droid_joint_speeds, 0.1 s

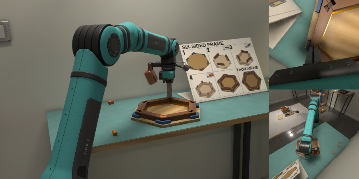R joints 33 25 78 0 76 -106, 762 -461 49, 0 0 -100, -96 29 0, 4. Camera -580 -197 455, 96 -7 -26, -9 -99 -6

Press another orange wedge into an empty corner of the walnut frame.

[-0.11, -0.10, 0.06, 0.03, -0.03, -0.26, 0.72]
